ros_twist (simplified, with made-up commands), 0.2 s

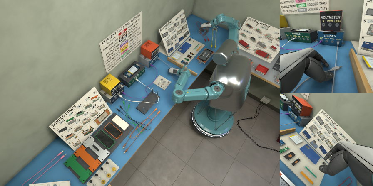R 469 -309 221, 0 4 -100, 100 -7 0, 11, tips 15 28 124, 15 65 125, 6 44 75. L 576 75 15, 27 -59 -76, -91 -41 0, 11, tips 15 -28 124, 15 -65 125, 7 -44 74. Base. Camera 243 1246 1474, 27 -46 -85, -86 -51 -1

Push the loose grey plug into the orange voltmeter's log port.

right_twist: {linear: {x: 0.000, y: 0.000, z: 0.000}, angular: {x: 0.00, y: 0.00, z: 0.00}}
right_gripper: {position: 0.011}
right_thumb: {thumb_x: 0.000, thumb_y: 0.000, thumb_z: 0.000}
right_index: {index_x: 0.000, index_y: 0.000, index_z: 0.000}
right_middle: {middle_x: 0.000, middle_y: 0.000, middle_z: 0.000}
left_twist: {linear: {x: 0.024, y: -0.060, z: -0.002}, angular: {x: 0.00, y: 0.00, z: 0.00}}
left_gripper: {position: 0.011}
left_thumb: {thumb_x: 0.000, thumb_y: 0.000, thumb_z: 0.000}
left_index: {index_x: 0.000, index_y: 0.000, index_z: 0.000}
left_middle: {middle_x: 0.000, middle_y: 0.000, middle_z: 0.000}
cmd_vel: {linear: {x: 0.000, y: 0.000}, angular: {z: 0.00}}
